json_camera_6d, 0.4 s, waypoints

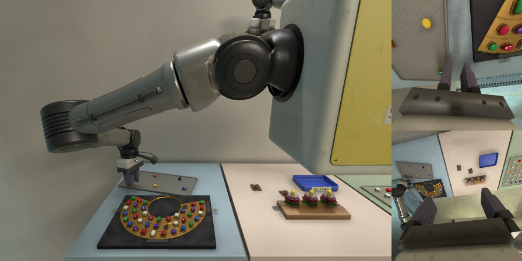R 254 -328 814, -1 97 25, 100 0 2, 94. L -255 198 815, 0 97 25, -37 23 -90, 21. Camera 456, 1 -97 -25
{"right": {"position": [0.254, -0.328, 0.814], "rotation": [-0.021, -0.254, 0.967, 1.000, 0.000, 0.021], "gripper": 0.094}, "left": {"position": [-0.255, 0.198, 0.815], "rotation": [0.929, 0.088, -0.360, -0.370, 0.234, -0.899], "gripper": 0.021}}

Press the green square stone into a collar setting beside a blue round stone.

{"right": {"position": [0.254, -0.328, 0.815], "rotation": [-0.021, -0.254, 0.967, 1.000, 0.000, 0.022], "gripper": 0.094}, "left": {"position": [-0.287, 0.195, 0.868], "rotation": [0.901, 0.111, -0.420, -0.435, 0.228, -0.871], "gripper": 0.021}}
